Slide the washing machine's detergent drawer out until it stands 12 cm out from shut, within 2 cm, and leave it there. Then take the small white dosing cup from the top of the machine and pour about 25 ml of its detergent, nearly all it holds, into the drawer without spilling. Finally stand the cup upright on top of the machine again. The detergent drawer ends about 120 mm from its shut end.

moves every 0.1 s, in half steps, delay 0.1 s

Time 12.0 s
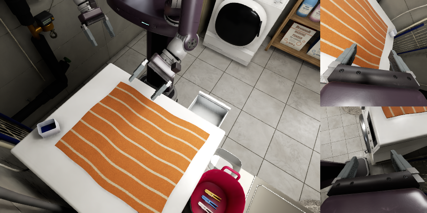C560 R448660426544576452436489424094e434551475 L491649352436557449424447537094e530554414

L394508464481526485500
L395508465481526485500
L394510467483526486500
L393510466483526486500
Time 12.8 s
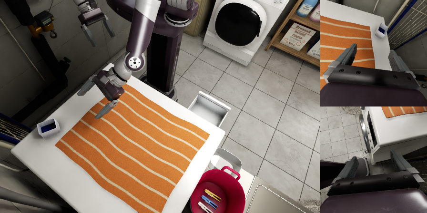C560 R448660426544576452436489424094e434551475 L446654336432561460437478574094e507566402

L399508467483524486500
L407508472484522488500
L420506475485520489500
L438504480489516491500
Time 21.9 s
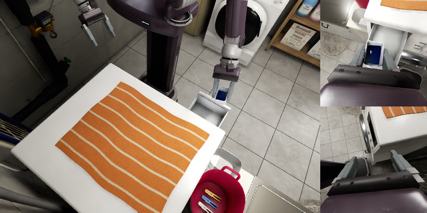C560 R448660426544576453437489424094e434551475 L575669361496580440412526541049e556562421

L501500494506530478500
L500500493505530480500
L500500493503530479500
L500500493501532478500
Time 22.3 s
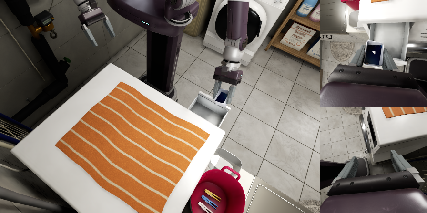C560 R448660426544576453437489424094e434551475 L575670359496583444428537559049e555563419

L500500493500532479500
L498498492500532479500
L495496493499532478500
L495496493496530479500
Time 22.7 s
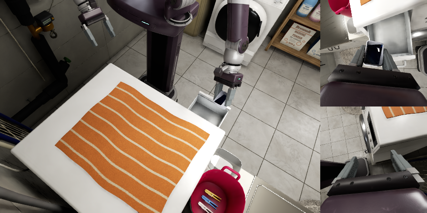C560 R448660426544576453437489424094e434551475 L575670357497584446451546574049e555564418

L496496495495530481500
L496496495495532481500
L494496494493532480500
L492496493491530479500
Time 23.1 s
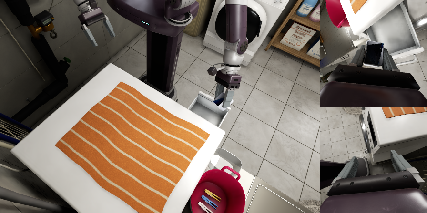C560 R448660426544576453437489424094e434551475 L575670355496583444478554581049e553566419

L491496495491528479500
L492494498490528478500
L491496499487528479500
L491496499484528479500e493518517
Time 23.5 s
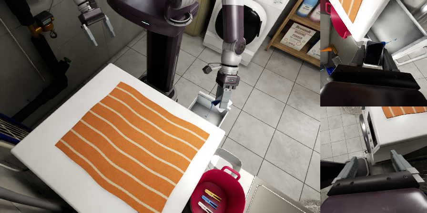C560 R448660426544576453437489424094e434551475 L573670353497580440505561579049e551569423

L491496499482528478500e496514511
Re498498499 L493498500481526477500e498512512
L492498502479524476500e499514511
L491496504478522478500e500512507
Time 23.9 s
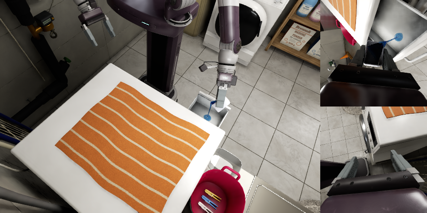C560 R448660427544576453436489424094e434551475 L571670353495572431530567568049e549572426

L491498504476520477500e504516505
L493498505476518477500e506516501
L493500508475516479500e509520501
Re497498494 L493500508474512481500e511524501
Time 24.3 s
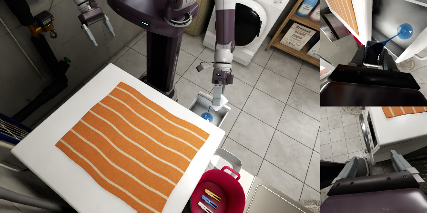C560 R448660426544576453436489424094e434551475 L570669353495560420551570549049e550575427

L494498506478510483500e510522499
L495498504485506489500e508514498
hold
hold
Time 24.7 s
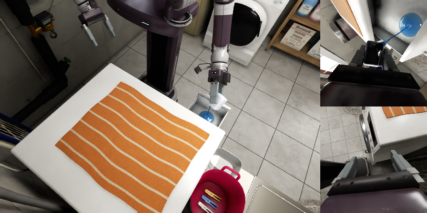C560 R448660426544576453437489423094e433551475 L569670354495547412562570534049e552580427

hold
hold
hold
hold
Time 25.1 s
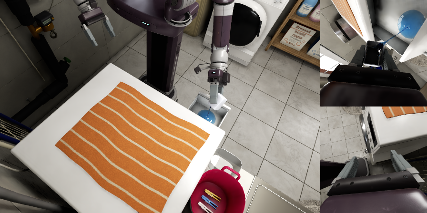C560 R448660426544576453437489423094e434551475 L568670354495547412562570534049e552580427

hold
hold
hold
hold
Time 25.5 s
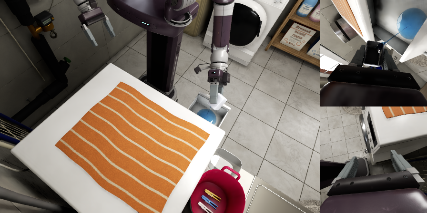C560 R448660426544576453437489424094e434551475 L568670354495547412562570534049e552580427

hold
hold
L497498501500502500500
hold
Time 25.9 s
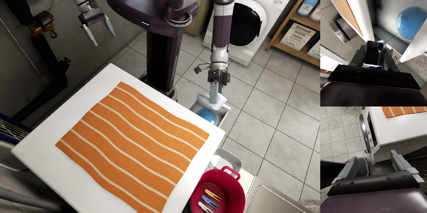C560 R448660426544576453437489424094e434551475 L568670354495547412562570534049e552580427

hold
hold
hold
hold
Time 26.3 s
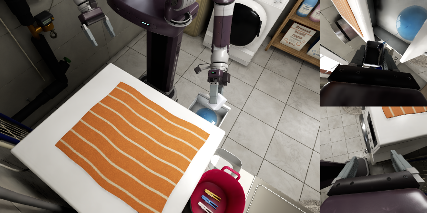C560 R448660426544576453437489424094e434551475 L568670354494547412563570534049e552580427

hold
hold
L500498500509494505500
Re502500501 L503498499516490512500e503472486
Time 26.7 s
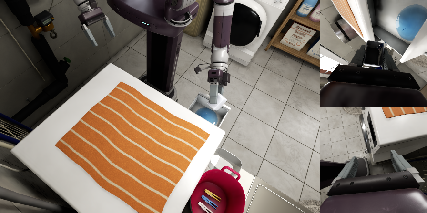C560 R448660426544576453437489424094e434551475 L568670354494547412563570534049e552580427

L505498499522488517500
L506498497525486521500
L506494497525482521500
L505492499524480523500
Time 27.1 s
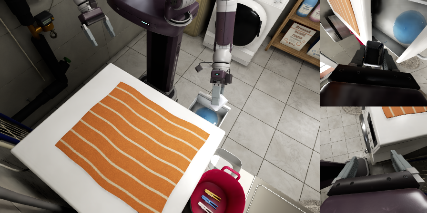C560 R448660426544576453437489423094e434551475 L569670353495559420550571550049e553573424

L504490500522480522500
L502488501522480522500
L491482499521480524500
L477476496519482527500
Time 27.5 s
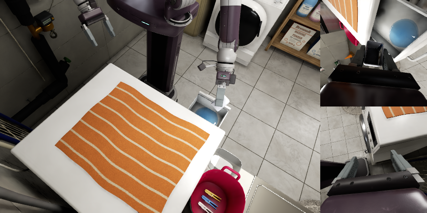C560 R448660426544576453437489424094e434551475 L571668353496572431530567568049e552567421

L456470493517486531500
L436468491517488531500
L414470485514490531500
L399476484513492530500
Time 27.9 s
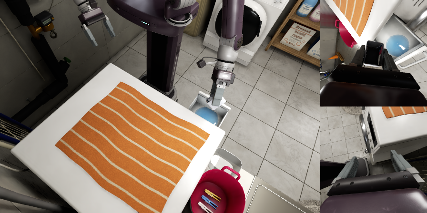C560 R448660426544576453436489424094e434551475 L562662351488580441508560579049e550558417

L389482480512494528500
L389486480510496522500
L387490479510496519500
L386494481508496518500
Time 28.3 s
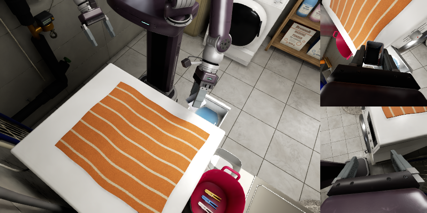C560 R448660426544576453436489424094e434551475 L540658347477582447493553585049e542553413

L388496482508496518500
L387494479505496519500
L389494480506496517500
L389494480508496518500
